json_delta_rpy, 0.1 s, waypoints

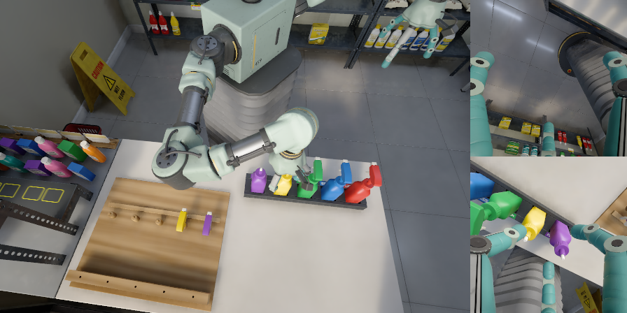R 428 -296 248, 4 2 -100, -79 -62 -5, 66, tips 0 -41 147, 35 21 147, -35 20 146. L 450 199 416, 0 0 -100, 0 -100 0, 142, tips 0 82 147, 71 -41 147, -71 -41 147. Base. Camera 526 -591 879, -34 34 -88, 72 69 -1

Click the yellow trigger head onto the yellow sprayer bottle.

{"right": {"position": {"x": -68.5, "y": -115.5, "z": -39.6}, "rotation": {"roll": 0.3, "pitch": -0.5, "yaw": 0.5}, "thumb": {"thumb_x": 0.0, "thumb_y": -0.1, "thumb_z": 0.0}, "index": {"index_x": 0.2, "index_y": 0.0, "index_z": -0.1}, "middle": {"middle_x": 0.0, "middle_y": -0.3, "middle_z": -0.1}}, "left": {"position": {"x": 0.8, "y": 0.9, "z": -0.5}}, "base": {"forward": -0.4, "left": -0.2, "turn_left": 0.0}}
